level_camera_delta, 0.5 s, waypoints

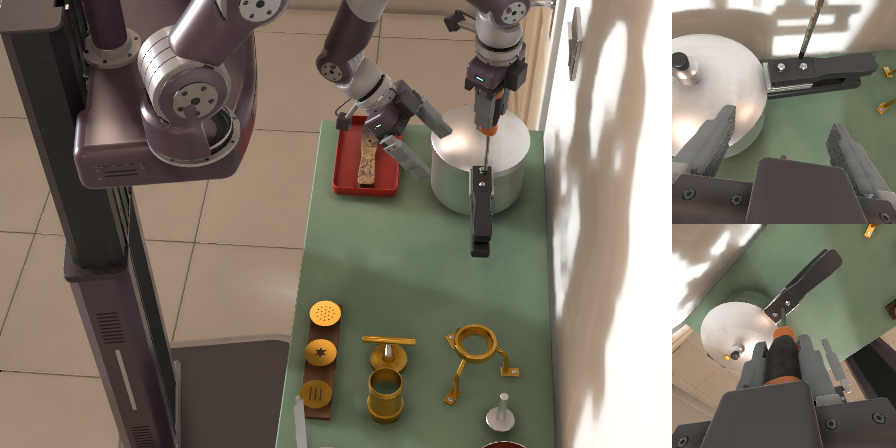R 216 1229 1274, 0 100 0, -60 0 -80, 30. L 132 1358 1319, 68 67 -29, -39 1 -92, 93. Base. Camera 1534, -2 76 65, 100 2 0

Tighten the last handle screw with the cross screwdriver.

R500497509500384500491 L500500500 B500500500
